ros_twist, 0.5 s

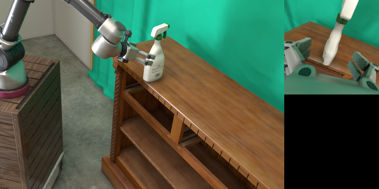R 870 10 1115, 55 72 -42, 80 -60 0, 112. Camera 1037 -1350 1860, -9 81 -57, 98 18 10

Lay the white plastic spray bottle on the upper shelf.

twist: {linear: {x: 0.080, y: 0.098, z: -0.050}, angular: {x: 0.00, y: 0.00, z: 0.00}}
gripper: {position: 0.112}
